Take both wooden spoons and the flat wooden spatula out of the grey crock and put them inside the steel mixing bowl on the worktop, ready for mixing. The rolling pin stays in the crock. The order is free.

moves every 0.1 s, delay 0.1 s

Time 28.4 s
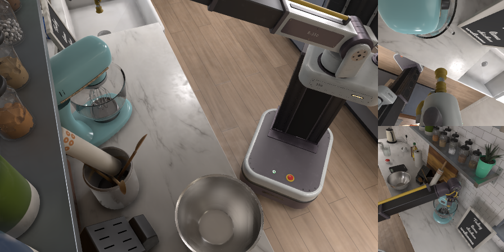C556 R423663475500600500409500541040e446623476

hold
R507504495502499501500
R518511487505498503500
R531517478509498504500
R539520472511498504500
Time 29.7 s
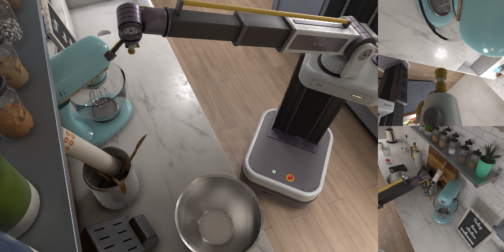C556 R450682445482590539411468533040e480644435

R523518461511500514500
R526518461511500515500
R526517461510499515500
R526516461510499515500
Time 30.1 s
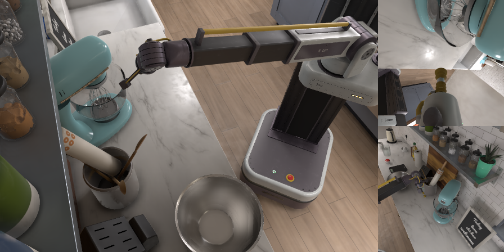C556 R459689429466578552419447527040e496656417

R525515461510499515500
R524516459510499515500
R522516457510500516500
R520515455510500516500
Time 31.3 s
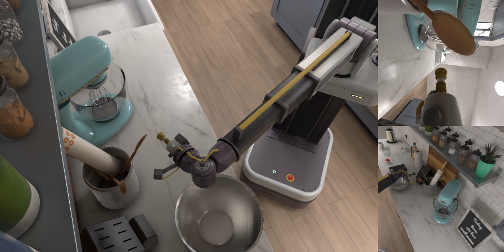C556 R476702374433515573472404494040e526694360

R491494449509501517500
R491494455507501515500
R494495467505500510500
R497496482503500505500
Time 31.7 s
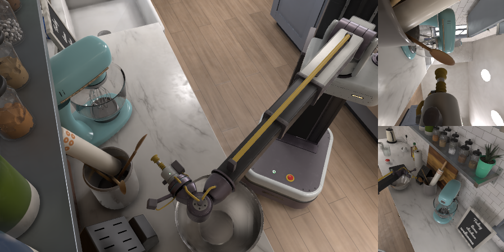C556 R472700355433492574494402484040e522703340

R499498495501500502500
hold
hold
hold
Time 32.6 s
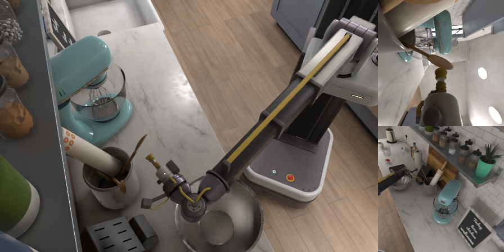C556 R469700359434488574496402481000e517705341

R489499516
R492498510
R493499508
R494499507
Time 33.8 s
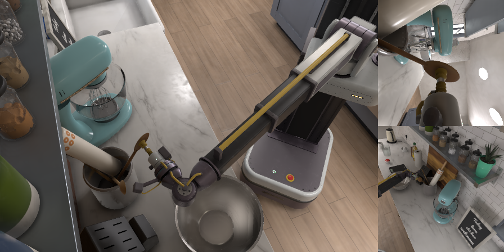C556 R464697368435488575496402481000e513702349

R519469511499500500500
R522464512
R524457514499500499500
R524452515500500498500
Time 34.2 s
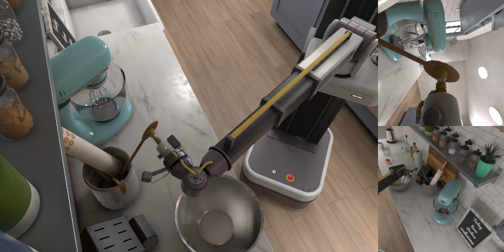C556 R471686371435489575496402483000e520692353

R524449517499501497500
R522450517498502497500
R519454517497502497500
R516459515496502497500
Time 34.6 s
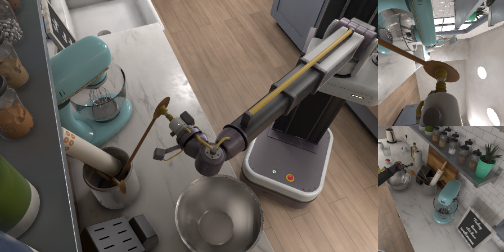C556 R481667378435493576492402484000e529674359

R511473510497501498500
R505487504
hold
R499499500500500500500
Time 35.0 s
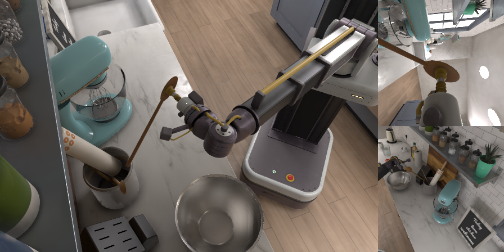C556 R485655382436498577489401488000e533662362

R500500500
hold
hold
R498498498496499496500
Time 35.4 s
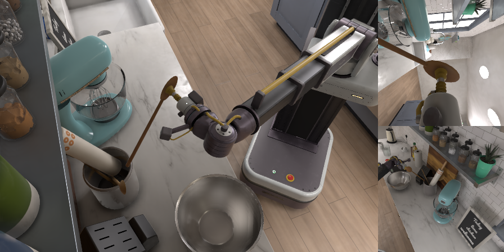C556 R485655382436498577489401488000e533662362

R495497496491499492500
R493497494488498488500
R493500493487498486500
R493505492486497485500
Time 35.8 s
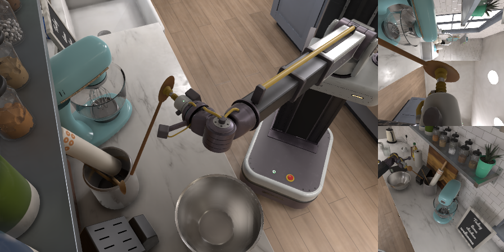C556 R483654380435514575478402499000e532655361

R493509492485497485500
R493513492485497485500
R494516492485498485500
R496519491485498485500
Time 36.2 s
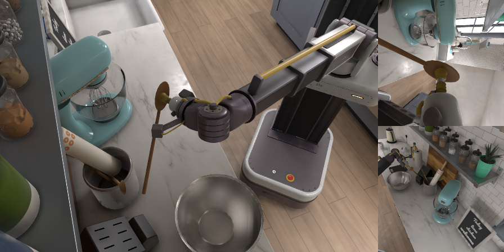C556 R481658377438541567458411516000e528647361

R498521491484498485500
R501524490483498486500
R504526490483498487500
R507528488483499488500
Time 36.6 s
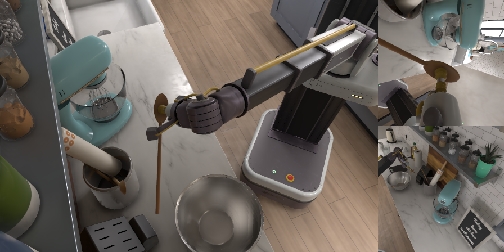C556 R481667373447565554441426532000e524643363

R509529487482501488500
R511530485482503488500
R514530484482504488500
R517529482483505488500
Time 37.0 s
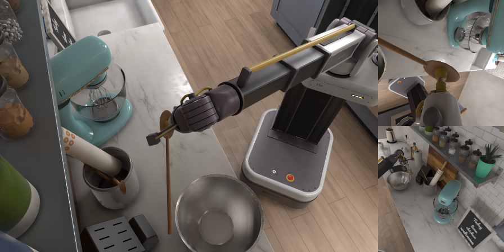C556 R484678368460583538432445548000e522645366

R519528481483506488500
R520527481483507488500
R522527481483507488500
R524528480483507488500
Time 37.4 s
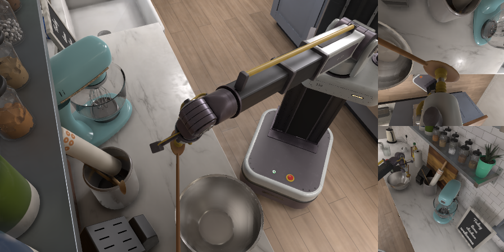C556 R492689361476595520430469564000e521649367

R525528480483507489500
R525528480483508489500
R526529480483508488500
R527530480483508488500
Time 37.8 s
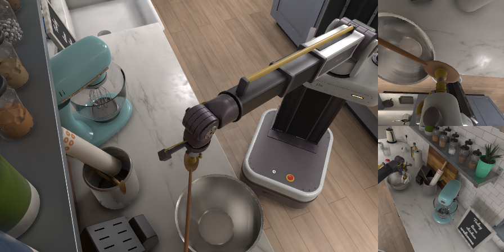C556 R502700353492600499434495575000e523657369

R528531480483507488500
R529534480483507488500
R529538480484507489500
R528542482485507489500
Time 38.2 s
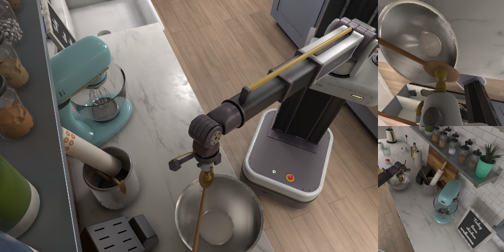C556 R513713345508597477443523579000e527668372

R526545485486507490500
R521545488488505492500
R516542490491504495500
R511537492495502497500
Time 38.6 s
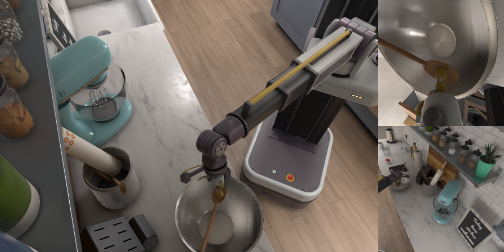C556 R522730339517590460454543578000e532686375

R508532493
R504524492
R501517492
R499509495
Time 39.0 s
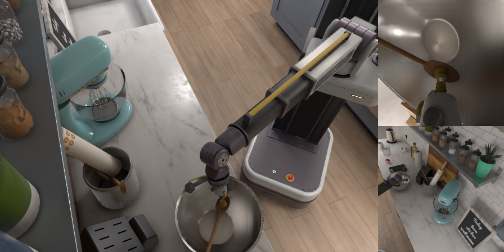C556 R525742336518588457456546577000e535699375

hold
R500501500
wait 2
R500500500500500500530
hold
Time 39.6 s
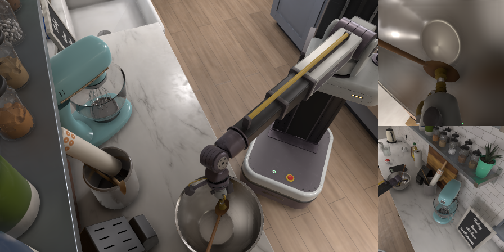C556 R525743335518588457456546577000e535701373

hold
hold
hold
hold
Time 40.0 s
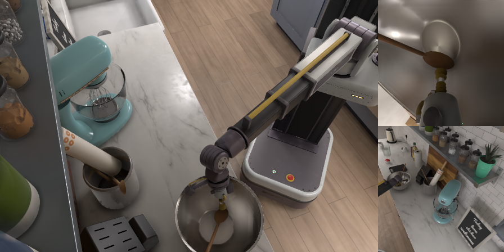C556 R525743335517588456456547577040e535701374

R499495502
R497486507
R493475511500501499500
R488465514498503499500
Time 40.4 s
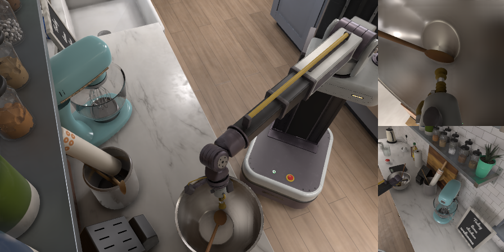C556 R524741336518588457456546577040e534699374

R480459514496506498500
R473456516493510497500
R465457517491513497500
R460462517490515496500
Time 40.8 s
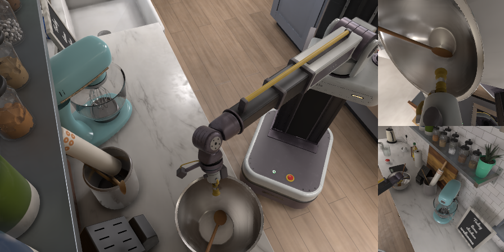C556 R517727342516586451463551577040e528687381

R456469517489516496500
R454474517489516496500
R453478518488517496500
R453481518489517495500
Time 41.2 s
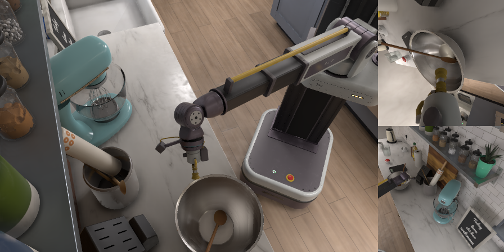C556 R501713349509577437482564575040e517679393

R452484518489517495500
R451485518489517495500
R452486517488517496500
R452487517488517496500
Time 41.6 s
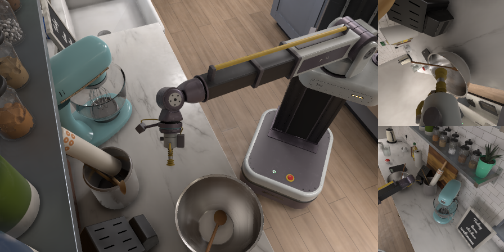C556 R482707355498567425503575566040e505678403

R452488517489516495500
R451488518489517495500
R451489517488517495500
R451489518488517496500
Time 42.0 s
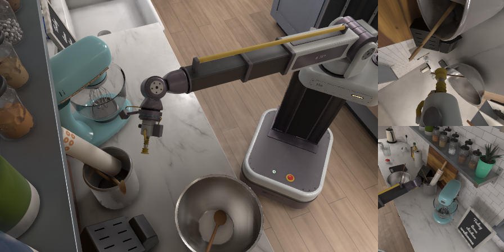C556 R463702362485555418521583552040e493678412

R451490517489516496500
R450490517489517495500
R450490516488517495500
R450491517488517495500
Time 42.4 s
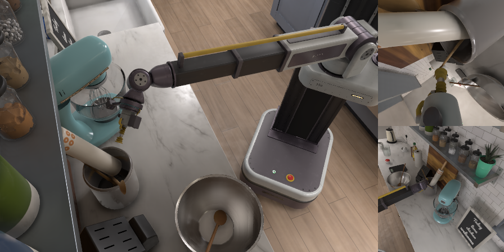C556 R444698369469544415536588532040e482679418

R451491516488516496500
R451491515488516496500
R454492514489515496500
R459494512490513496500
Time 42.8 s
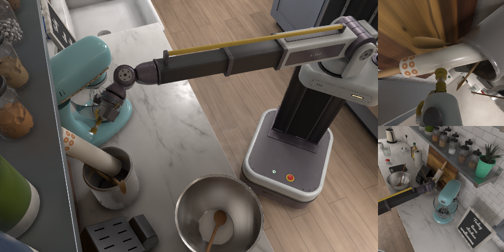C556 R424694375453532418546588508040e471681422

R471496508493510497500
R483497504
hold
R499500501500501500500
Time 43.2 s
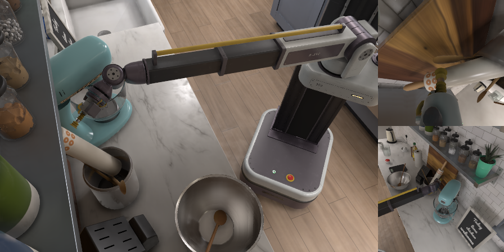C556 R412692378443527422550586493040e463681423

hold
hold
hold
R499504495505502499500
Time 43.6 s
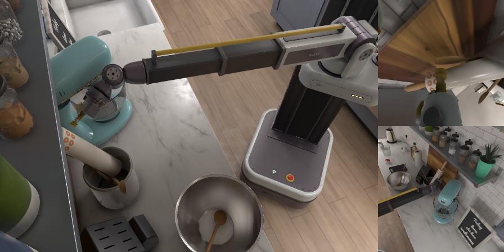C556 R412692378442527423550586492040e463682423

R497507491510504498500
R495508487515507498500
R493507487517509498460
R492503487517510500500
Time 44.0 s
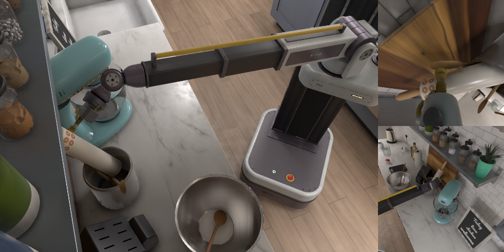C556 R410695375439538431552585501040e463679418

R491499487515510501500
R492495488513510503500
R492494490511509503500
R493497491507506502500
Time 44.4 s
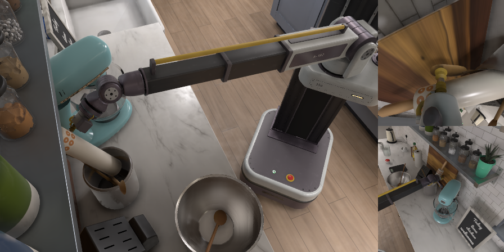C556 R407694370429549449551585511000e464674406

R493501493
R493504494
R495504495
R497502497
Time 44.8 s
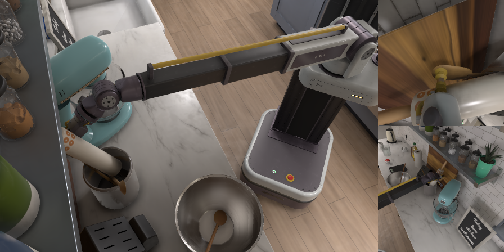C556 R404694367427550453551585513000e462673400

R499501499
hold
hold
hold
R496494503499499500500
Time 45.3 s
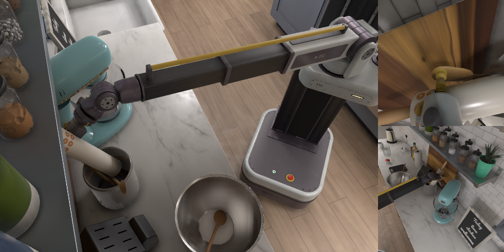C556 R404695367427550453550585513000e462674399

R492488506498498500500
R486479507497496500500
R483475507497495501500
R480470505497495502500
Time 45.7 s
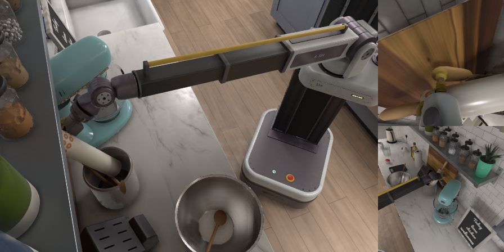C556 R401691368428549450550586512000e459671402

R480467503496495502500
R480466503496494503500
R480466507495494503500
R481467513494495504500
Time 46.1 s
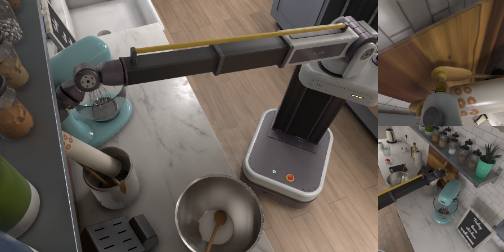C556 R393679370430544443547588511000e450662406

R482468516493496503500
R483472521492497503500
R483474525490498503500
R484477529489499502500
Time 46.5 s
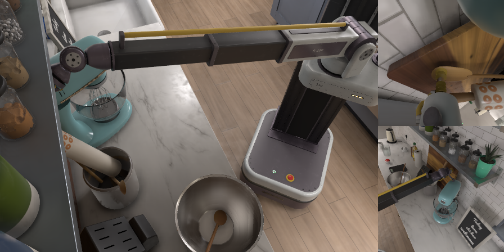C556 R386667376432535436542591506000e442654414

R484480531489500501500
R485483533489501501500
R486485535490501502500
R490486536491501503500
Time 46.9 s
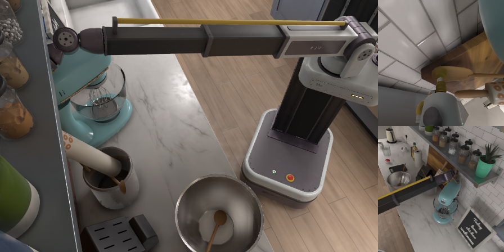C556 R380659387432524431540591492000e436652427

R496487537492500504500
R508488534494499506500
R519489529497498507500
R529490523499495507500
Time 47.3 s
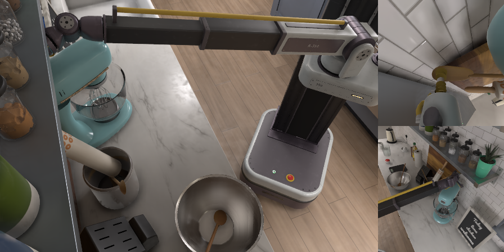C556 R378653401430513429535592482000e436653440

R532492517500494506500
R523495511501495504500
R512498504500497501500
R503500500500498500500
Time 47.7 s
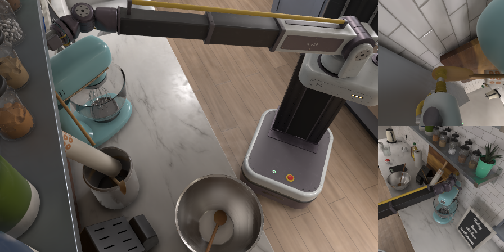C556 R389650409434507425528594484000e445652449

hold
hold
hold
R510506495501501494500
